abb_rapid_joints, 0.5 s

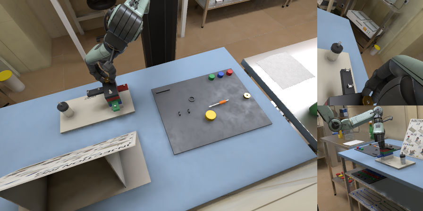R joints -9 18 86 -38 -113 98, 570 -47 133, 1 0 -100, -20 -98 0, 15, tips 18 39 149, 31 74 150, 8 73 149, -14 51 68. Torso joints 839. Base. Camera 936 246 600, -51 -14 -85, -20 98 -4
MoveAbsJ [-8.9,17.8,85.9,-37.9,-113.0,98.3], vmax, fine, tool0;
g_MoveTo 14.7;
Set_thumb [17.6,39.4,148.6];
Set_index [31.3,73.6,150.0];
Set_middle [8.0,72.8,149.3];
Set_ring [-13.6,51.3,67.5];
Set_torso [839.2];
Set_base [0.0,0.0,0.0];

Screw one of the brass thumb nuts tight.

MoveAbsJ [-8.8,17.9,85.7,-37.8,-112.7,97.4], vmax, fine, tool0;
g_MoveTo 13.6;
Set_thumb [17.2,39.4,148.7];
Set_index [31.3,73.9,150.1];
Set_middle [8.0,73.7,149.3];
